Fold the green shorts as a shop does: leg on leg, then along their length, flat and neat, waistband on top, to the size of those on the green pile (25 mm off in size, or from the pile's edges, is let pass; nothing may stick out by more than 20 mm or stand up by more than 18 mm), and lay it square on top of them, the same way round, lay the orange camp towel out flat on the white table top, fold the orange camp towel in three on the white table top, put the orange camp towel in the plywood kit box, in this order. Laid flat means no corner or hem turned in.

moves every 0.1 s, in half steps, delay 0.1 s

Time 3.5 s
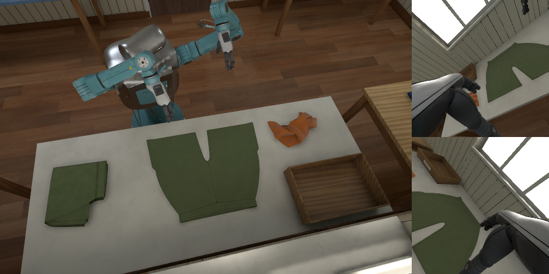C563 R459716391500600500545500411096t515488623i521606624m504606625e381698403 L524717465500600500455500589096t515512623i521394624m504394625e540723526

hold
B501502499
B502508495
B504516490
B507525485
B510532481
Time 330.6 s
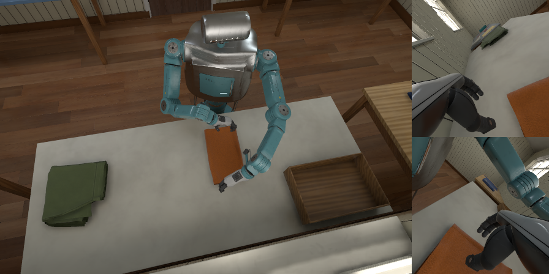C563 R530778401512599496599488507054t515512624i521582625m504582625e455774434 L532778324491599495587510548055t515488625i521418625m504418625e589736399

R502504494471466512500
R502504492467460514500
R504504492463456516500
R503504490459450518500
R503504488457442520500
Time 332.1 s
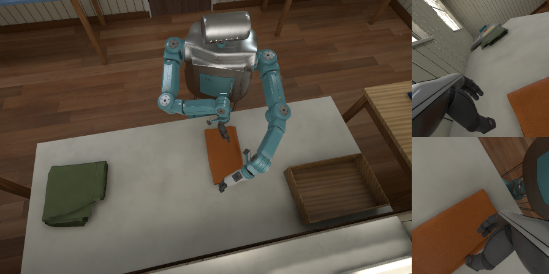C563 R531780387538566436476574562054t515512624i521582625m504582625e457747420 L532778324491599495587510548055t515488625i521418625m504418625e589736399

R483502481481420547500
R479502483485422549500
R473502481489428551500
R471500480493432552500
R467500482497436550500
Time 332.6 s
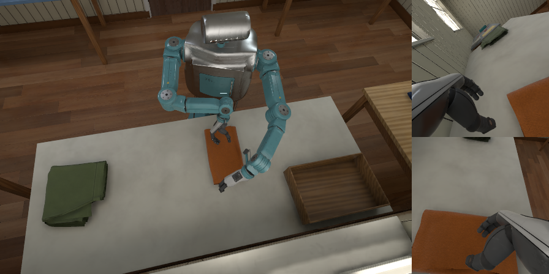C563 R527781383546577456418556510054t515512624i521582625m504582625e458735417 L532778324491599495587510548055t515488625i521418625m504418625e589736399

R463498482501442550500
R461496482503448548500
R463494484506454544500
R463492486508460542500
R465490486508466538500
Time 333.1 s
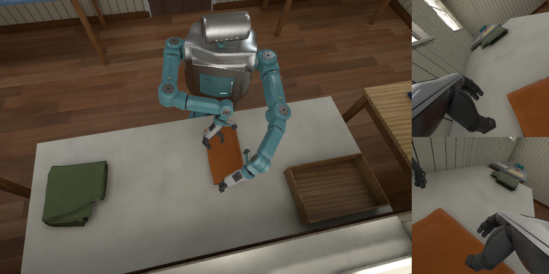C563 R516781379525594477408516464054t515512624i521582625m504582625e459725417 L532778324491599495587510548055t515488625i521418625m504418625e589736399

R469490488508470534500
R470492490506476530500
R474492491505480524500
R480494493505486518500
R486494495503490512500
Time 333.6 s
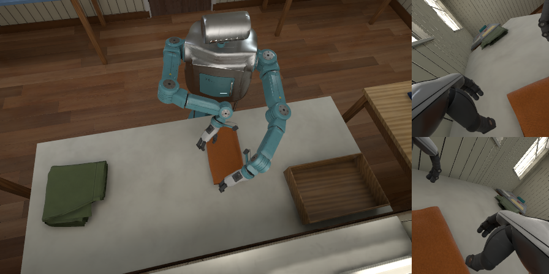C563 R507779377501599487419493442054t515512624i521582625m504582625e459718417 L532778324491599495587510548055t515488625i521418625m504418625e589736399

R492498498502494508500
hold
hold
hold
B499502499
B495508494
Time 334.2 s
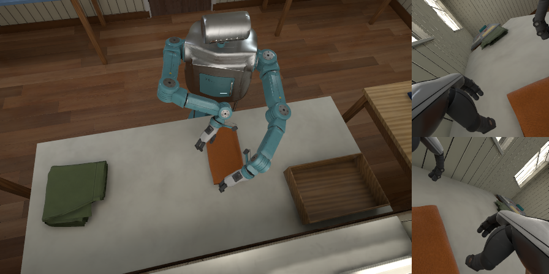C563 R505778376495599489423489437054t515512624i521582625m504582625e459717418 L532778324491599495587510548055t515488625i521418625m504418625e589736399

L502500500 B489518488
B484528482
B479536477
B475543472
B472548468
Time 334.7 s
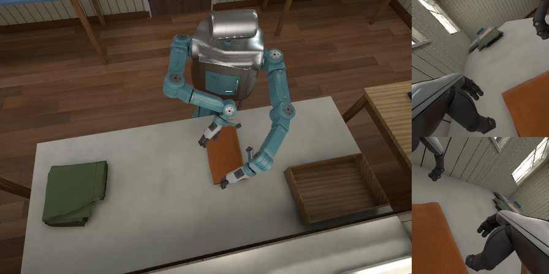C563 R510778382494599489420489442054t515512624i521582625m504582625e467717426 L534778329491599495589510544055t515488625i521418625m504418625e596736401

B470553465
B469556464
B469557463
B469556463
B470553465
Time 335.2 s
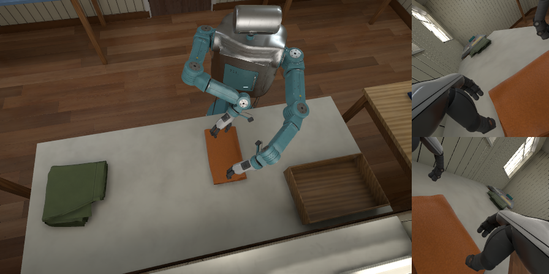C563 R526778396493599490412489453054t515512624i521582625m504582625e489717445 L543778340490599497594510531055t515488625i521418625m504418625e613736403

B472549468
B475544471
B479537475
B483529481
R498500500 B488520487
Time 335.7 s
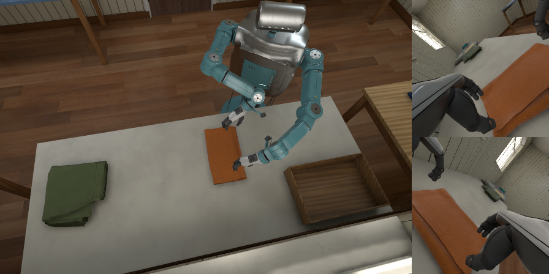C563 R541778406491599491407489464054t515512624i521582625m504582625e510717460 L551778348490599498598510520055t515488625i521418625m504418625e629736403

B494511493
hold
hold
hold
hold
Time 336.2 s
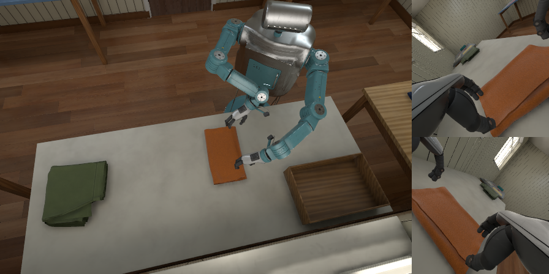C563 R544778408491599491407489466054t515512624i521582625m504582625e515717462 L553778350490599498598510517055t515488625i521418625m504418625e632736403

hold
hold
R502506498 L500506500
R504514496e502522496 L500514500
R506524494502502498500e504540494 L502526498500500498500
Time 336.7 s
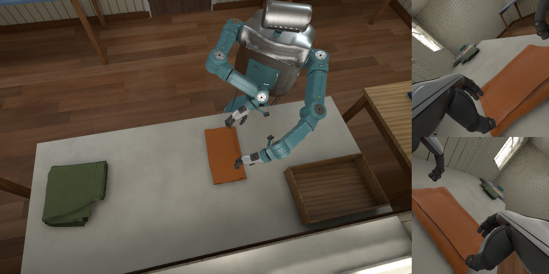C563 R545779408491599491407489466054t515512624i521582625m504582625e515717462 L553779350490599498598510517055t515488625i521418625m504418625e632737403

R508532494t501499500i500501500e506548494 L502532498m500499500
R506534494502502498500e506548496 L500534498500500498500
R504534496e504546498 L500534498
R502534496502502498500e504536500 L500534498500500498500
R502534496e506528500 L500532498
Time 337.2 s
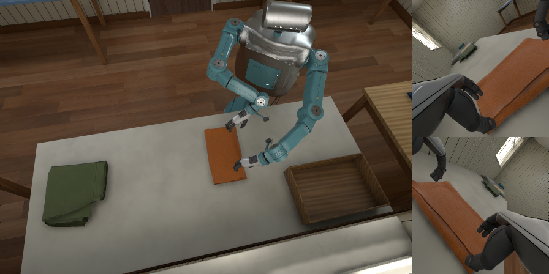C563 R546787406493599493406491467056t515511624i522582625m504582625e516729461 L553787350491600498598509517056t515488625i521418625m504417625e630740404

R500534496e504530500 L500532500500500498500
R500532498500500498500e502536502 L498532500
R498526500e498528504 L496528498
R494518500e498516502 L496516500
R496510500500500500500 L498508500
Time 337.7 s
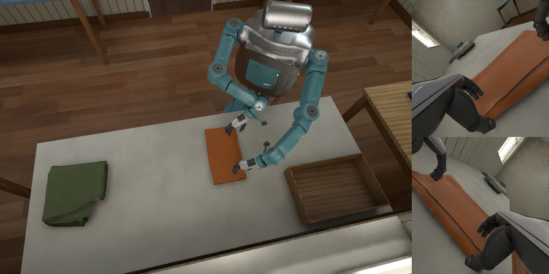C563 R546795406494600494406492468056t515511624i522582625m504582625e517737461 L553795349493600499598508517056t515488625i521418625m504417625e627743405

hold
L498500500
hold
L500500500
L500500500500498498500
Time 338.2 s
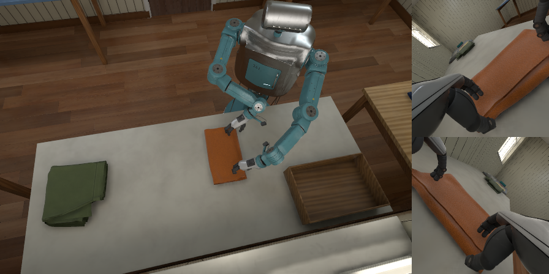C563 R546796406494600494406492468056t515511624i522582625m504582625e517738462 L553796349492600498598508517056t515488625i521418625m504417625e626743405

R500502500 L500502502498494498500
R500506500 L500504506494490498500
R500510500 L500508508494484496500
R500510500 L500510508494482496500
R500512500500500498500 L498512506494484496500
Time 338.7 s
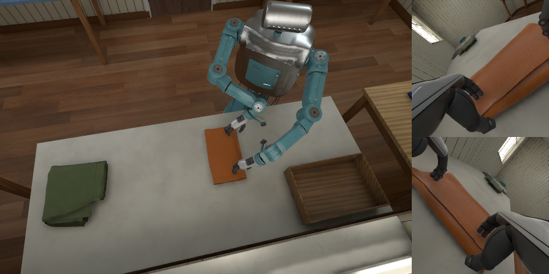C563 R546797406494600494406492468056t515511624i522582625m504582625e517738462 L553797350496600495596506526056t515488625i521418625m504417625e631744404

R500514500 L498514504496490498500
R500514500 L500514500
R500514500 L502514500
R500512500m501501500 L500512500
R500510500 L500512498
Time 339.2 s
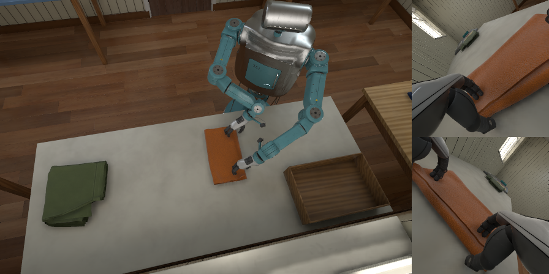C563 R546800406494600494405493468056t515511624i522582625m504582625e517740462 L552800351497600492595505532056t515488625i521418625m504417625e633745404

Ri499500500
Rt500503500i499498500m500500501 Lt500499500i500501500m500501500
R498508498502500498500t500507500i499495500m500498500 L500508498t500493499i500505500m500502500
R496508498t500501500i500499500m500500501 L498508498t500500499i500501500m501500500
R496508498t500510499i500493500m500497500e498512504 L496508498500500498500t500490499i500507500m500504500
